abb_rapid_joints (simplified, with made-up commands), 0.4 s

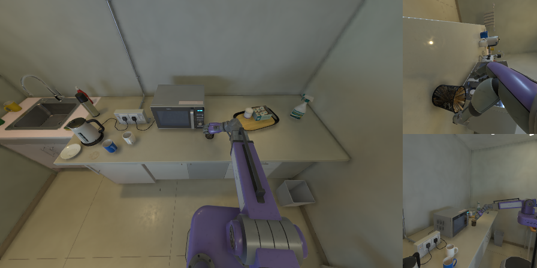R joints -2 78 67 52 -61 -135, 668 150 120, 60 14 -79, -23 97 0, 93, tips 15 -10 122, 21 103 119, 4 105 123, -13 105 120, -28 101 99. Torso joints 697. Base. Camera 31 177 879, 62 5 -78, 8 -100 0
MoveAbsJ [-1.7,77.6,66.8,52.1,-60.5,-134.7], v10, fine, tool0;
g_MoveTo 93.1;
Set_thumb [14.9,-9.8,122.3];
Set_index [21.0,103.5,119.0];
Set_middle [4.2,105.1,123.0];
Set_ring [-13.0,104.9,119.8];
Set_little [-28.4,101.1,98.7];
Set_torso [697.2];
Set_base [0.0,0.0,0.0];

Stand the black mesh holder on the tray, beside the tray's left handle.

MoveAbsJ [-2.3,73.5,112.5,53.7,-58.3,-137.8], v500, fine, tool0;
Set_thumb [15.1,-10.2,122.5];
Set_index [21.1,103.4,119.1];
Set_middle [4.2,105.3,122.9];
Set_ring [-13.0,105.2,119.7];
Set_little [-28.4,101.2,98.2];
Set_base [0.1,-0.2,0.0];
